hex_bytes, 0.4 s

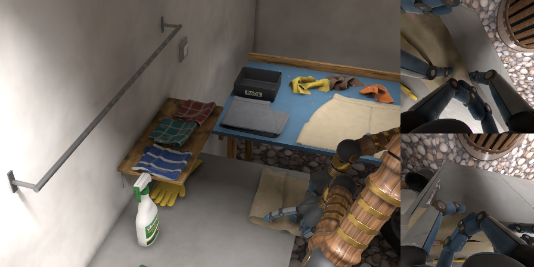R 400 1310 1310, -31 95 -3, -74 -26 -62, 114, tips 0 -20 177, -25 0 112, 0 114 177, 17 0 145. L 325 1287 1188, -34 91 23, 92 37 -10, 114, tips 0 12 177, -26 0 110, 0 -122 173, 17 0 141. Base. Camera 2206, -1 59 81, 100 1 0

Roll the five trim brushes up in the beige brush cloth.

8307D07A67F680C7DA6C180080080080080080080080080080080080080480F7D38008008006AB800800800800800800800800800800800800800800800
